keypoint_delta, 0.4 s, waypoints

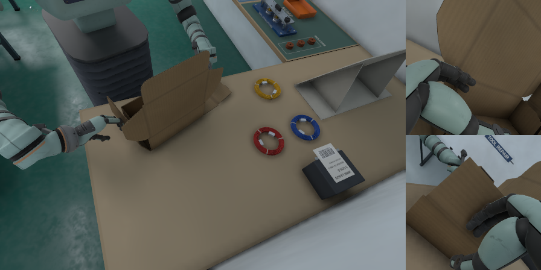R -206 540 307, 32 90 28, 70 -43 58, 36, tips 13 15 105, 18 64 105, 3 64 105. L 6 553 500, -73 15 -66, -64 16 75, 71, tips 21 1 105, 18 -83 106, 3 -83 106. Base. Camera 628, 9 86 50, 99 -10 0

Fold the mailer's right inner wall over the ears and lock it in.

R548484540483505489491508496t500500500i500500500m500500501 L500509499496498503502498497t484505498i500500500m495500500 B500500500
